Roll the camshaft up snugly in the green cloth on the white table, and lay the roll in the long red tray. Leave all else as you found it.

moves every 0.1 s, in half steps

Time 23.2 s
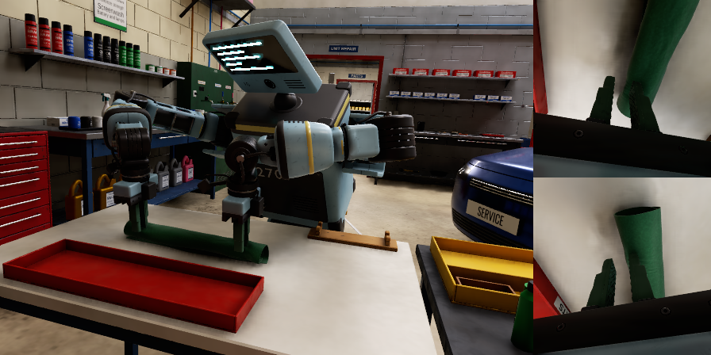C511 R426582465502600508531491595018e396510530 L490582442502600508530492595020e566515439

R498474499481500506500 L500476500484500505500
R505468512 L505470512492500502500
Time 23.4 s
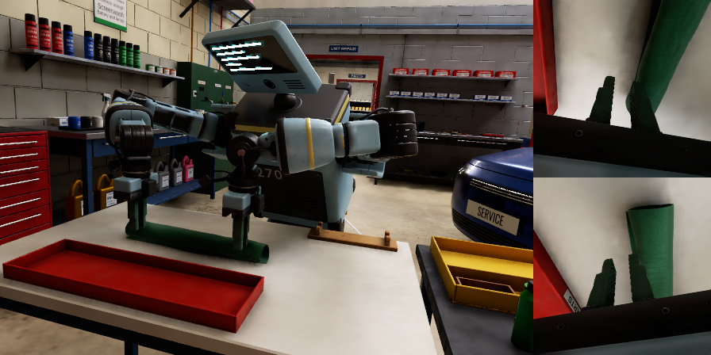C511 R425579464500600501531499595018e394509532 L490580441500600502530498595020e567513439

R504482509 L504482509
R502494501500500500503 L501494503
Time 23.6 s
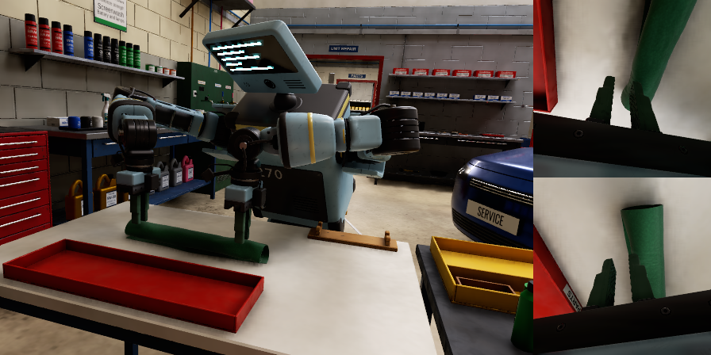C511 R426577466500600500531500595018e394508534 L491578443500600500530500595020e568511439

R500500500
hold
